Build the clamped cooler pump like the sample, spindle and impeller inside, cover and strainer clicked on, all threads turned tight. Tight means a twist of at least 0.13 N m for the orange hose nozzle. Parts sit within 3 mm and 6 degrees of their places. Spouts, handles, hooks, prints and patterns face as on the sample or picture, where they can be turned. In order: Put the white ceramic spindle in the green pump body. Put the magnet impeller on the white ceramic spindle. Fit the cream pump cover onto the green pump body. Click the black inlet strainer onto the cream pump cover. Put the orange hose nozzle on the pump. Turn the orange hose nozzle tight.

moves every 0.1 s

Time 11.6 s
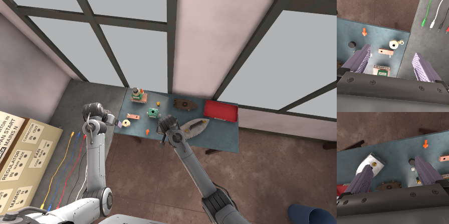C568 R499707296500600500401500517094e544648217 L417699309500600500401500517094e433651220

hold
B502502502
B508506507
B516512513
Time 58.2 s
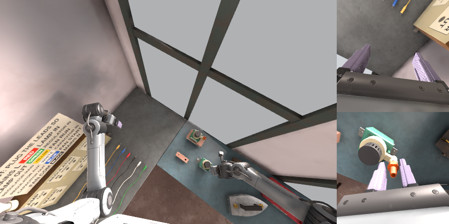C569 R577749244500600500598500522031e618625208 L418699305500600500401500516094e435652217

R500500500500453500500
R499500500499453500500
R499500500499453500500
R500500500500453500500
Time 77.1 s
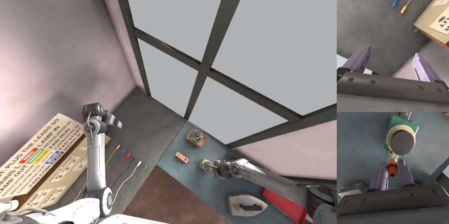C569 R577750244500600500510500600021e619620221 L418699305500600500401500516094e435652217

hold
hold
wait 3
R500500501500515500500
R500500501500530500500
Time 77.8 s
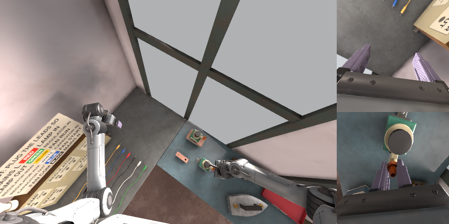C569 R577750244500600499525500597021e619620221 L418699305500600500401500516094e435652217

R500500501501542500500
R500500501501550500500
R500500501500552500500
R500500501500553500500
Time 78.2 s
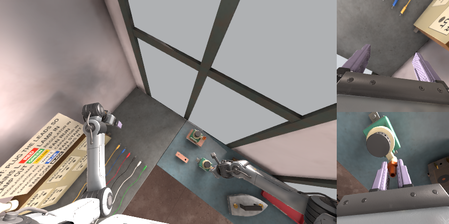C569 R577750244500600499585500553021e618623214 L418699305500600500401500516094e435652217

R500500501501553500500
R500500501500553500500
R500500501500553500500
R500500501500553500500
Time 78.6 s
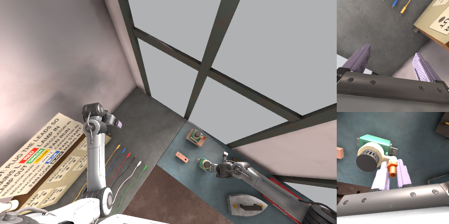C569 R577750244500600500597500474021e617626206 L418699305500600500401500516094e435652217

R500500501500553500500
R500500501500553500500
R500500501500553500500
R500500501500553500500
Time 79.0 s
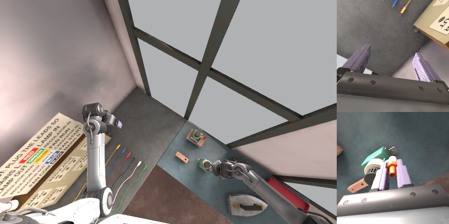C569 R577750244500600500547500411021e614630199 L418699305500600500401500516094e435652217

R500500501500553500500
R500500501500553500500
R500500501500553500500
R500500501500553500500e481512478
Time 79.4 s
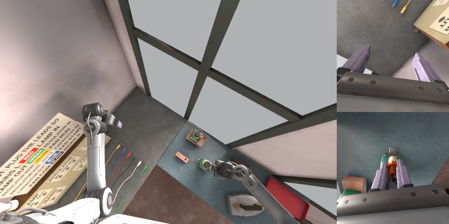C569 R577750244500600500467500406021e609634190 L418699305500600500401500516094e435652217

R500500501500553500500
R500500501500553500500
R500500501500552500500
R500500501500552500500
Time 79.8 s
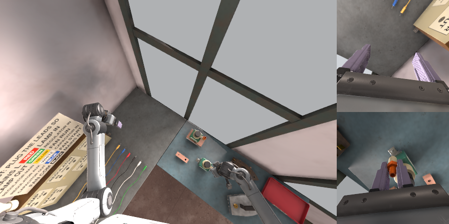C569 R577750244500600500408500460021e599639180 L418699305500600500401500516094e435652217

R500500501500553500500
R500500501500553500500
R500500501500553500500
R500500501500553500500
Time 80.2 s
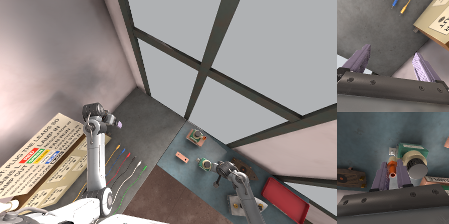C569 R577750244500600500409500541021e584644172 L418699305500600500401500516094e435652217

R500500501500552500500
R500500501500552500500
R500500501500553500500
R500500501500551500500
